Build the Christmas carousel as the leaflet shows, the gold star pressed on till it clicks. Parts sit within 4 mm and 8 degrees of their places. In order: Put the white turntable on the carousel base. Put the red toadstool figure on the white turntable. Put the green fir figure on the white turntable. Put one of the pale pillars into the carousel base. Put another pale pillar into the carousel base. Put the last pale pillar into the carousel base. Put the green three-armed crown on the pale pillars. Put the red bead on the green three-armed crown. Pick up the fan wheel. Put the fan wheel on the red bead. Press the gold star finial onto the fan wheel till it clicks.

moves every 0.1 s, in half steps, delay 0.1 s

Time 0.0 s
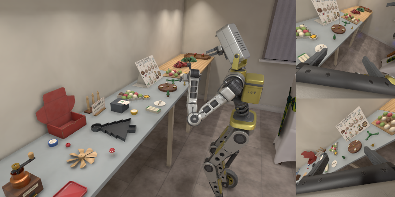C524 R638592708416540536551538577110e709638695 L575620603503550586600500496110e570652515

hold
R500494500 L500494500
R500480500e500480500 L500480500e498480502
R500464500e500464500 L500464500e500464500
R500452500e500454500 L500452500e500454500
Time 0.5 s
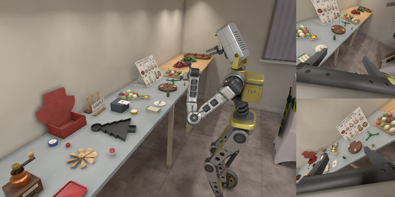C524 R638588708416540536551538577110e709633696 L575616603503550586600500496110e569648516

R500452500e500452500 L500452500e498454502
R500460500e500460500 L500460500e502458498
R500474500e499476496 L500474500e507472495
hold
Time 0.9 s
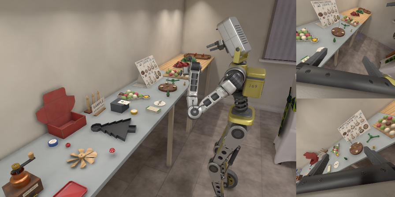C524 R638579708416540536551538577110e709625695 L575607603503551586600500496110e570639515

hold
hold
hold
hold
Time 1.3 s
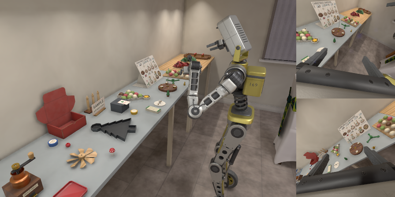C524 R638579708416540536551538577110e708625695 L575607603503550586600500496110e570639515

hold
R498498502500500502500
R493494505499502504500
R488488508498506510500
R484482511495508513500
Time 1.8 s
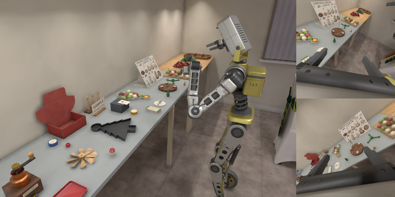C524 R636578709415537538551541576110e708625695 L575607603503550586600500496110e570639515

R477476514495508517500
R472470517496510522500e489498506
R468466518495510526500e484500507
R464460518495510527500e488498508
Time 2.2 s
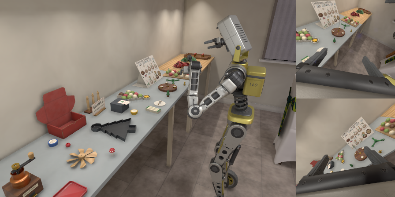C524 R631572713413525542549551571110e706624697 L575607603503550586600500496110e570639515

R462456519496510532500e489494506
R460452517498510534500e486496508
R457450512499508535500e484494509
R453450503503504535500e488490508
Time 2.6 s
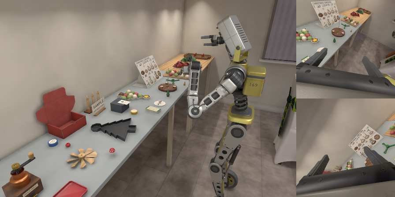C524 R623563716412508548542562566110e705623698 L576607603503550586600500496110e570639515

R450450496505500536500
R448454486507494536500
R446458475512490533500
R442464462514484531500e493486507
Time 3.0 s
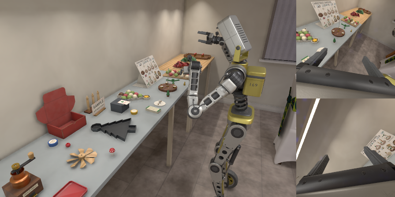C524 R610552714413480545521567571110e702619700 L575607603503551586600500496110e570639515

R441472448517478528500e495484507
R440486431518472524500e495484507
R441500417519466518500e495482507
R443518404522458512500e499480504
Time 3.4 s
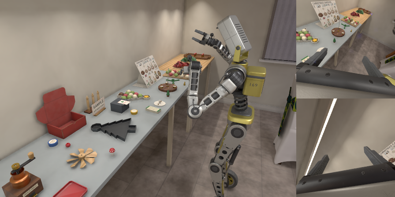C524 R597548700411460523494559581110e701615702 L575607603503550586600500496110e570639515

R449538393523452506500e503480505
R456560381523446498500e501480504
R467578374522442490500e501482504
R484590369522438482500e499482504
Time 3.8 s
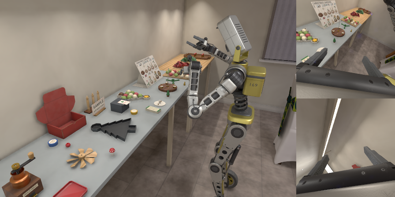C524 R588560676410459482463546581110e701612703 L575607603503550586600500496110e570639515

R502600364519432475500
R520598365518430469500e485490505
R534586376521434465500e478490508
R541576394524444462500e472490509
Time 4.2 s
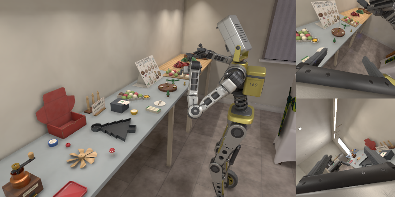C524 R591580647425483436437546562110e697610704 L575607603503550586600501496110e570639515

R539568414524454460500e466492510
R535564433526464460500e466490510
R529566453532476459500e460488507
R524568470537484458500e460484507
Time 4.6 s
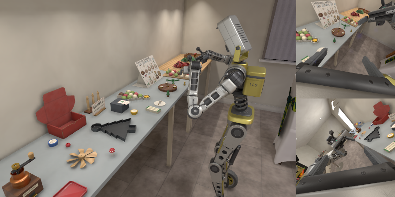C524 R598595632445518418436554554110e690608706 L575607603503551586600500496110e570639515

R517570487539494459500e464478507
R511568504538502460500e466478506
R507564518540512463500e469476504
R500556531541520465500e469472504
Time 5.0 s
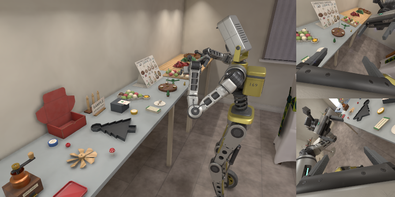C524 R600609632456554429453554570110e683603707 L575607603503550586600500496110e570639515

R496548542542524471500e471466503
R492538551539528475500e473464501
R491528555536534481500e478468498
R491518557535536486500e482468499
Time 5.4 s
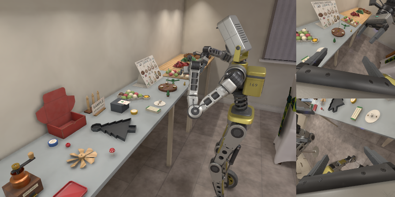C524 R599618643457580458479537591110e678596708 L575607603503550586600500496110e570639515

R491510559532536490500e486470499
R491502557530534493500e482474497
R491496555527534497500e488474498
R493492549522532500500e491474496
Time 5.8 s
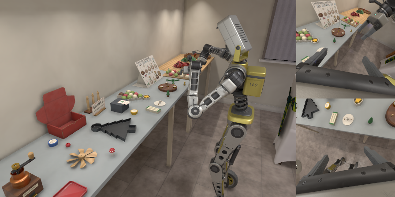C524 R597619655454588489506516599110e675590707 L575607603503550586600500496110e570639515

R494488544520528502500e493474497
R495488538518524501500
R496490532514520503500
R497490526509516504500
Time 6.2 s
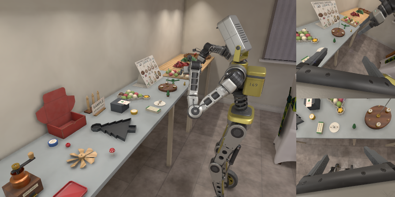C524 R596616663453588509524503597110e673586707 L575607603503550586600500496110e570639515

R499492518507512503500
R500496508
R500498502502502500500
hold
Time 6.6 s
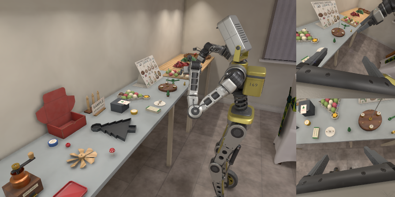C524 R596615666452587515530500596110e673586707 L575607603503550586600500496110e570639515

hold
hold
L486506489493484497491
L472512478483468491477
L459516468476454487500
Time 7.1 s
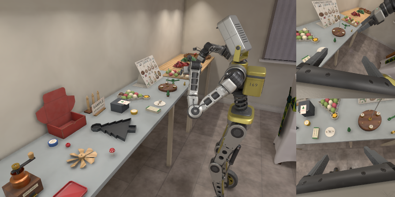C524 R596615666452587515530500595110e673585707 L573608601497554584600499504088e569636514

L453518460470444486485
L449518456468440486500e469426480
L450518454468440486486e472410468
L450518452468440484500e475406471
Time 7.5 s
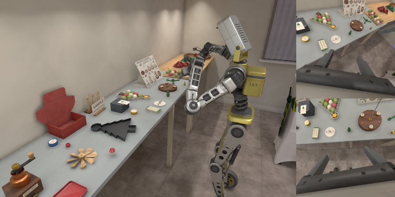C524 R596615666452587515530500595110e673585707 L563612593473572564590494544059e563622509

Re502494498 L454516452470442484492e481414482
L463514460476450487500e487430491
L475510471481462490500e491446492
L487506483489480496500e496468501
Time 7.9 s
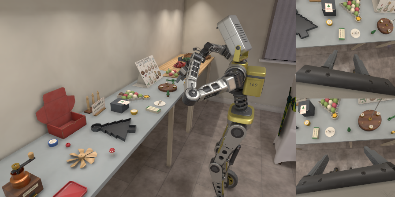C524 R596615666452587515530500595110e673585706 L554615584461585535565498576050e560606506

L495502495496494499500
hold
hold
hold
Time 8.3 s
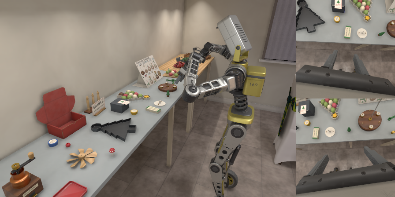C524 R596615666452587515530500596110e673585706 L553615583460587530561500580050e560605506

Le503480484
Le507460473
R500500500 Le509454473
Re502498500 Le511454476
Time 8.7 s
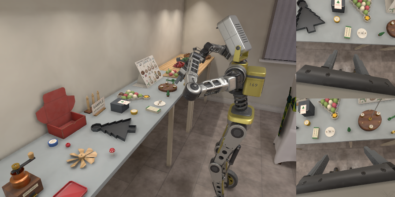C524 R596615666452587515530500596110e673585706 L553615583460586530561500579050e561598502

Le512454478
Le512458478
Le513458486
Le512462488
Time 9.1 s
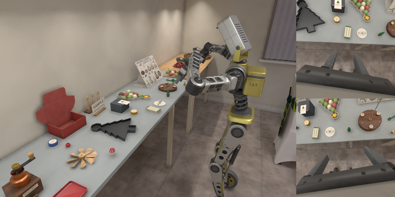C524 R596615666452587515530500596110e673584706 L553615583460587530561500579050e563589498

Le513464486
Le512468490
hold
hold
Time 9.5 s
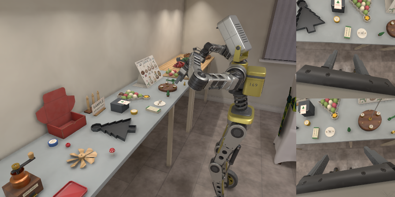C524 R596615666452587515530500595110e673585706 L553615583460587530561500579050e565583496

hold
R481516492502504502494
R462536485503506505483
R441556477503510505500
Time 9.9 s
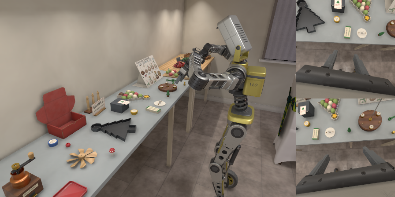C524 R592619664451586517532500595093e669585706 L553615583460587530561500579050e565583496

R430566472505512507488
R422572469504512509500
R421576466504512511488
R419576466504514511500
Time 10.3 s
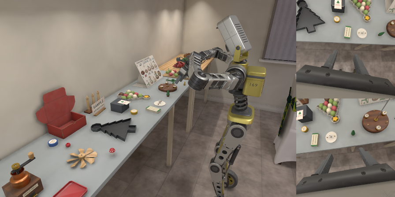C524 R576634658448582524540499591069e650591701 L553615583460587530561500579050e565583496

R419576466504514509489
R419576468506514509500e418536448 Le500500498
R419576468506514511488
R419576466504514511500
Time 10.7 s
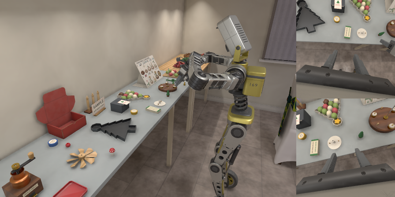C524 R559650651446577533550498587046e632599691 L553615583460587530561500579050e565583496

R421576466504512509489
R422572469504512509500
R428566472504512509495
R441554477504510509500
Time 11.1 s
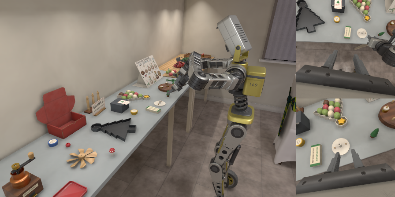C524 R542666645445573540558499581030e619610676 L553615583460587530561500579050e565583496

R458540484503506507500
R477520492
hold
R500500502
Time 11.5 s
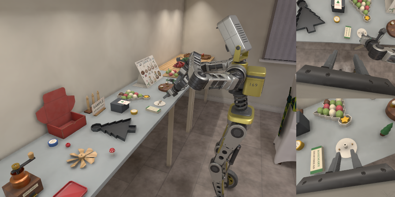C524 R536671642444571543560500580030e616613669 L553615583460587530561500579050e565583496

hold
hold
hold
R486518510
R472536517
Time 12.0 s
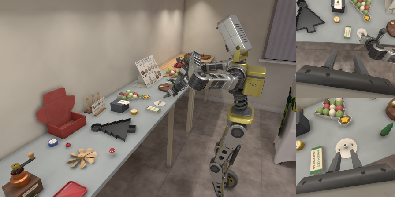C524 R536671643444571542560500580030e616614669 L553615583460587530561500579050e565583496

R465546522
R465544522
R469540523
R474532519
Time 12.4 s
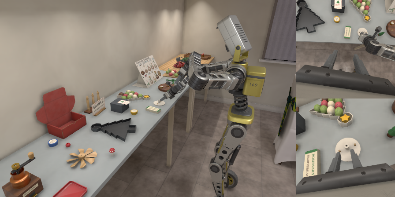C524 R529681648444571543560500580030e615619664 L553615583460587530561500579050e565583496

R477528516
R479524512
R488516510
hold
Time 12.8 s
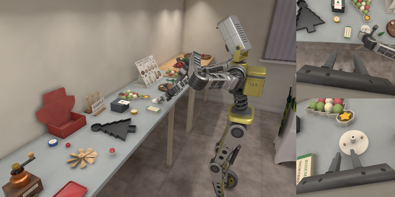C524 R524687651444571543560500580030e614622660 L553615583460587530561500579050e565583496

hold
hold
R514482490
R528466481
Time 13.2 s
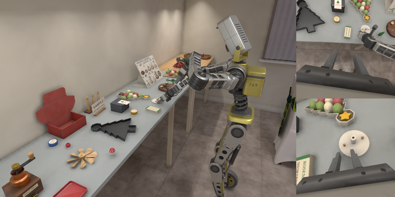C524 R525686651444571542560500580030e615621661 L553615583460587530561500579050e565583496

R533456476e503472529
R532456480500494500500e506468534
R522458500500474500500
R512462525500454500500
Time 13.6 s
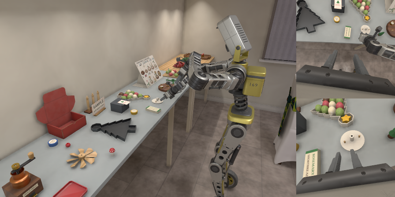C524 R531676647440571538554500584030e617615670 L553615583460587530561500579050e565583496

R504468542500442498500
R500476545500438498500
R499484547500436498500
R502492545498438500500e545458551
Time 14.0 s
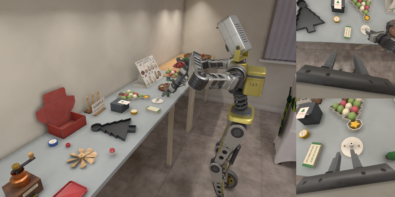C524 R532671656431571509512499599030e629607687 L553615583460587530561500579050e565583496

R503498537498450500500e525458529
R501500527500464500500
R500502520500472500500
R502506521500474500500
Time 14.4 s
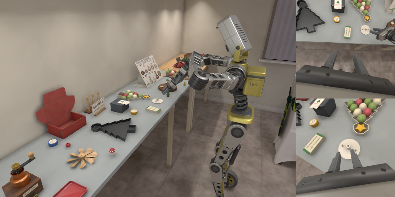C524 R533671663431571487482500598030e632600691 L553615583460587530561500579050e565583496

R502504523502474500500
R502504523502472500500
R502506519500474500500
R504504511498484500500
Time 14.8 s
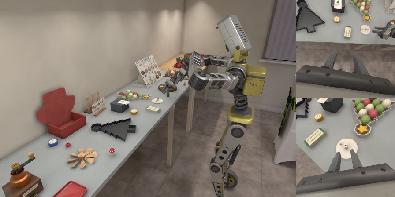C524 R533672668434571475464500593030e635605693 L553615583460587530561500579050e565583496

hold
hold
hold
hold
R497490495502512500500
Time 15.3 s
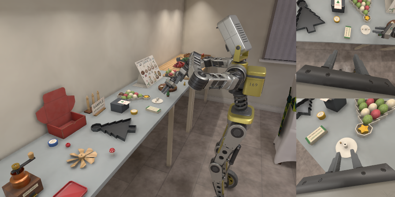C524 R533672668435571473462500592030e636607693 L553615583460587530561500579050e565583496

R495480493502524500500
R497476493500530500500
R500482492498530500500e486450489
R498484489498528500500e491478492
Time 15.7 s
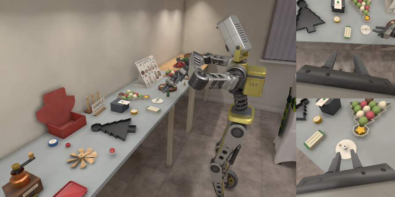C524 R533668667431571485477499597030e632594691 L553615583460587530561500579050e565583496

R496486489500528500500e495496495
R496484489500530500500e493504495
R498488481500538500500e486514489
R496496469500552500500e468522474
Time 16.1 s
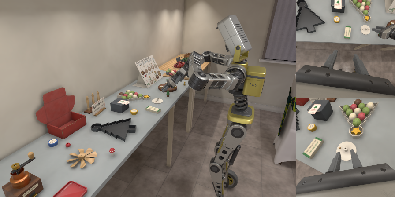C524 R532665664430571500499499600030e630595689 L553615583460587530561500579050e565583496

R493506462500564502500e452530452 Le502496498
R497520465500568502500e447534439
R501528476500562502500e448534433
R503532484500550500500
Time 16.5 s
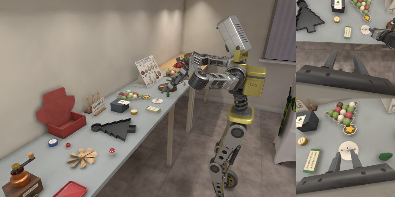C524 R531667657436571530542500591030e620602678 L553615583460587530561500579050e566582496

R502526492500536500500
hold
R500504500500504500500
R502500502
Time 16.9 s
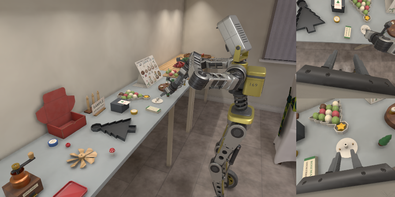C524 R532672655444571543561500580030e616605672 L553615583460587530561500579050e566582496

hold
R493508505
R481524515
R472538521
